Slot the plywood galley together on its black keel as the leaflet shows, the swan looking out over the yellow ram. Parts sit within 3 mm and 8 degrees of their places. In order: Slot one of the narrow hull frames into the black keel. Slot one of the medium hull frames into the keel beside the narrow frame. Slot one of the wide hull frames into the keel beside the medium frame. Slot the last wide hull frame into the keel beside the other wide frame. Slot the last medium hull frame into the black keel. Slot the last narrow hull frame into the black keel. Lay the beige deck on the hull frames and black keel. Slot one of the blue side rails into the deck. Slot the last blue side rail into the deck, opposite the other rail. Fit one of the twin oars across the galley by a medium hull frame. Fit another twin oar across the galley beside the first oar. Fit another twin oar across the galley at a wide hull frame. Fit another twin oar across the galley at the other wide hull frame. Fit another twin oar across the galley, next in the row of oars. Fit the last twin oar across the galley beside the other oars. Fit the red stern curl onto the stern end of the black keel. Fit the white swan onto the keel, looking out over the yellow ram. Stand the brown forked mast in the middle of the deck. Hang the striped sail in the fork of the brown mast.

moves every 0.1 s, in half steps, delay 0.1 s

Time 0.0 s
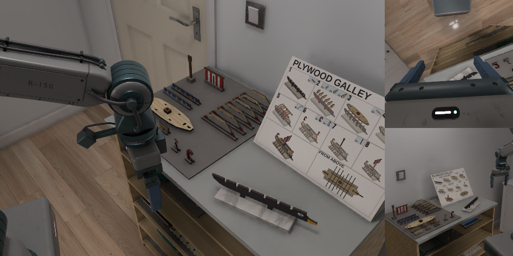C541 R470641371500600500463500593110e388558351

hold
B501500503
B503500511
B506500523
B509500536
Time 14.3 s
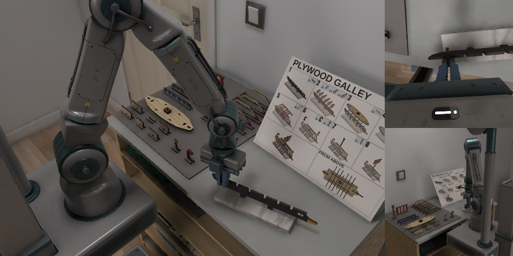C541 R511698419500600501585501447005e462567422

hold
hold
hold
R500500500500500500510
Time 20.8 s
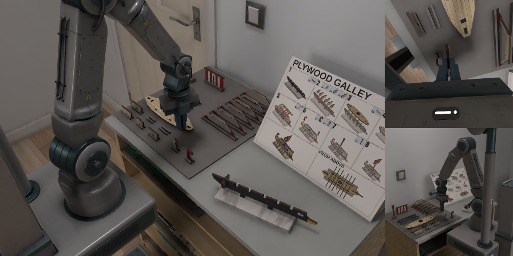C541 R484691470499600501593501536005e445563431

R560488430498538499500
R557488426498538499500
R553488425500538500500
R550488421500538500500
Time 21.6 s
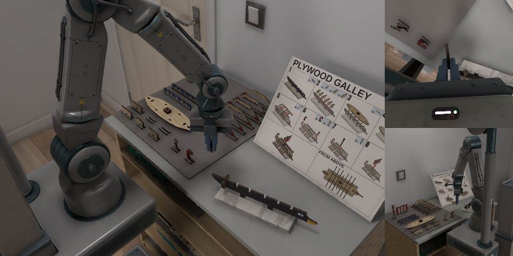C541 R506686439499600501598501481005e449563422

R540492415500538500500
R537496416499538502500
R537508422498534499500
R531518431498526499500
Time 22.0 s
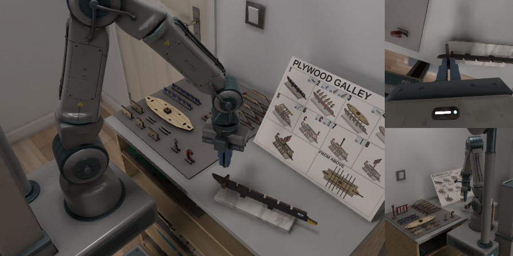C541 R514685422499600501589502455005e454564419

R520526457500516500500
R510528482
R502518496
hold
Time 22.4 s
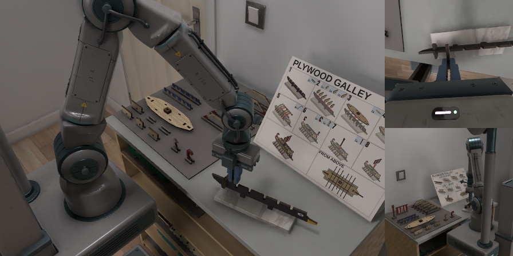C541 R518690414499600501584502447005e460566420

hold
R500500500
hold
R500504500
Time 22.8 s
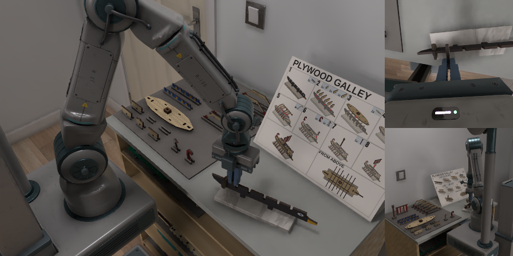C541 R518690414499600501585502447005e460566420

R502508501
R501510503
R499510502
R498510499
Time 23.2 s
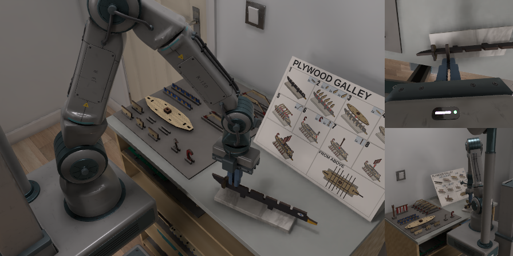C541 R518692414499600501585502447005e462567420

R500512500
R502512501
R500510500
R500510500
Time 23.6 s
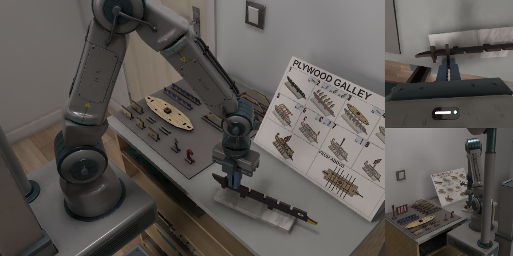C541 R518694414499600501585502447005e463567420

R500510500
R500512500
R500512500
R500510500
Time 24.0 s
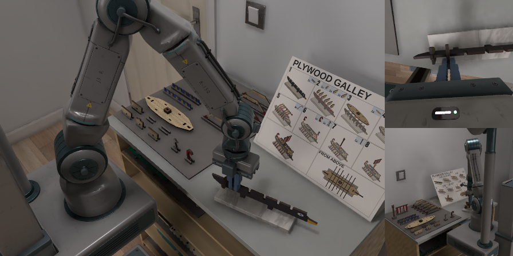C541 R518696414499600501585502447005e465568421

R500510500
R500510500
R500510500
R500506500
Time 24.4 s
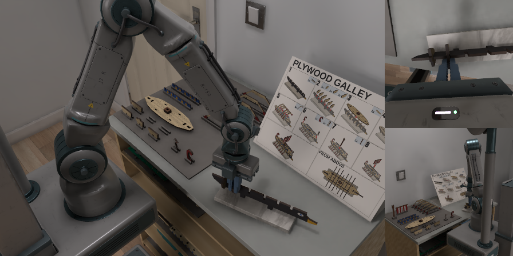C541 R518699414499600501585502447005e467569421

hold
hold
R500500500500500500510
R500500500500500500509
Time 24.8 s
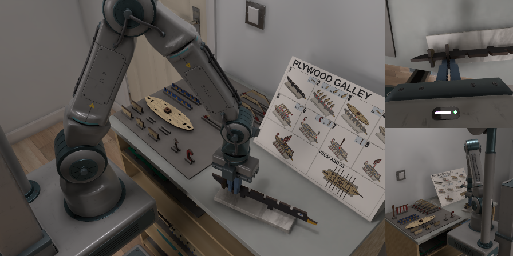C541 R518699414499600501585502447005e467569421

hold
hold
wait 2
R500482500
R499462502500500500508
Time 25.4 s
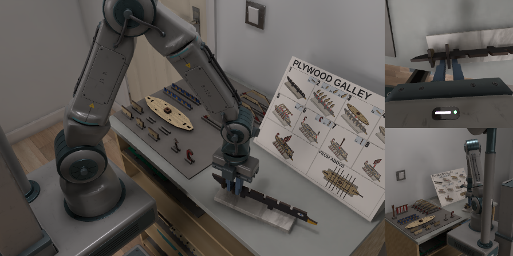C541 R518698414499600501585502447014e466569421

R491446511500496500500
R480444526500492500500
R460454553500484500500
R444470576500474500500
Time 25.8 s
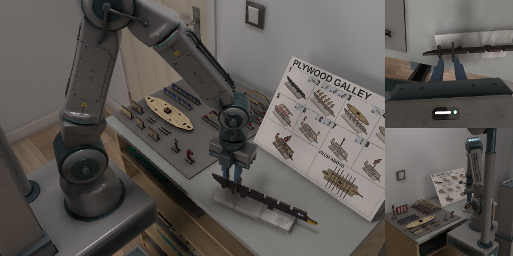C541 R514687420499600501588501452022e455564420

R434486589500468500500
R431498592500466500500
R431504592500466500500
R433506593500466500500
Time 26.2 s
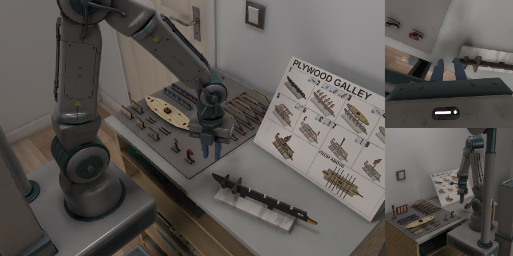C541 R500686438499600500596501474022e445561421

R433508593500468500500
R431508592500468500500
R431506592502468501500
R433506593501466503500
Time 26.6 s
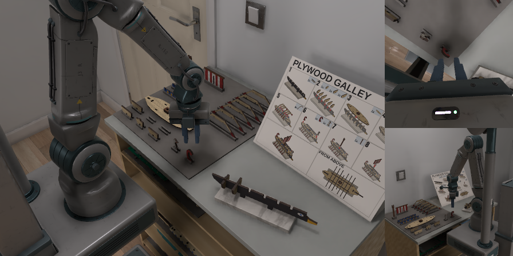C541 R486688458500600500600500497022e441561424

R433508593501466503500
R433508593500466500500
R431506592501468498500
R431506592502468501500
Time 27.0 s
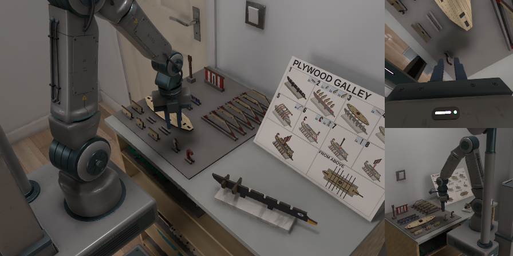C541 R472689476500600499598500521022e439562431

R433506593502468501500
R433506593500466500500
R431506592500466500500
R431508592502468501500
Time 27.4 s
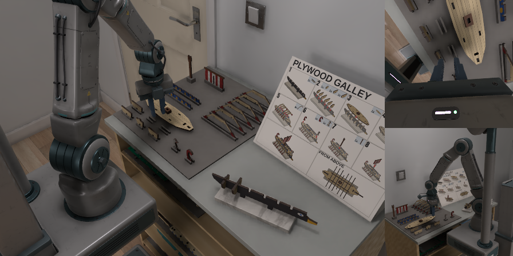C541 R458690496500600499590500544022e438565442

R433510591502468501500e500522556
R434514589500468500500e501528559
R443524580500474500500e498532562
R451534564502482501500
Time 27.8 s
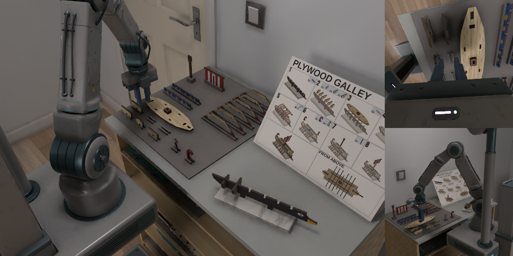C541 R444694514500600499579500562022e437571454

R470536540502490501500
R489530517
R498518504
hold
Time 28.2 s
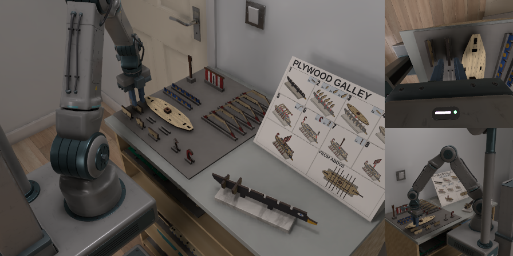C541 R440700519500600500576500565022e437575461

hold
hold
R502510501
R502522501
R500528500
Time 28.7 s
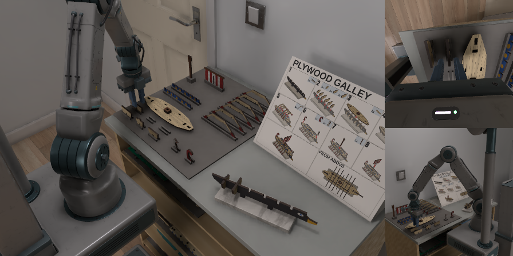C541 R440701519500600500576500565022e437576462

R501526498
R501516498
hold
hold
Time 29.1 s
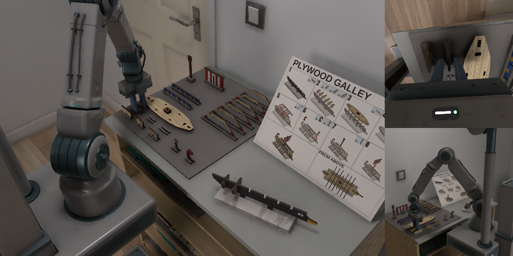C541 R440705519500600500576500565022e438577465

R500500500500500500478
R500500500
hold
hold
